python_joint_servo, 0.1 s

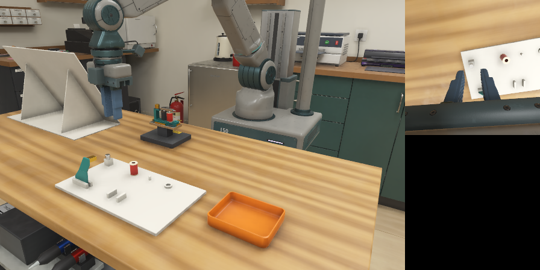R joints 10 34 -6 80 4 66 -12, 621 -143 143, 0 0 -100, 9 100 0, 26. Torso joints 453. Base. Camera 1090 413 353, -79 -50 -36, -54 84 1
arm.servo_j([0.180, 0.597, -0.110, 1.402, 0.070, 1.146, -0.209])
arm.gripper.move(0.026)
torso.move(0.453)
base.move(0.000, 0.000, 0.000)

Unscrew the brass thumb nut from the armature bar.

arm.servo_j([0.122, 0.517, -0.221, 1.532, 0.122, 1.107, 0.192])
